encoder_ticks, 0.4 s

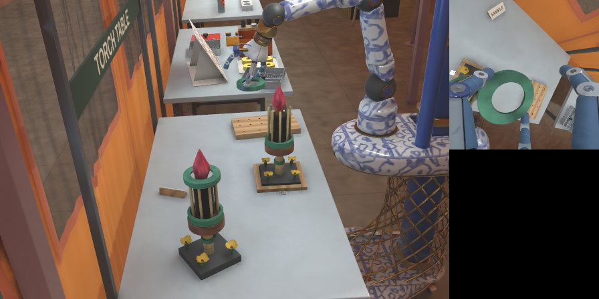R joints -15 7 -3 93 -19 59 107, 555 31 371, 40 -21 -89, -1 -97 23, 118, tips 0 -64 147, 63 36 147, -55 34 148. Torso joints 529. Base. Camera 618 1648 985, 1 -87 -49, -100 2 -6
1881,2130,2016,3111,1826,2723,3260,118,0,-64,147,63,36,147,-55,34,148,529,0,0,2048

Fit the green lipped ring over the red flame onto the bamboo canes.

1798,2077,2061,3065,1766,2895,3445,104,0,-60,147,63,36,147,-52,30,148,529,0,0,2048
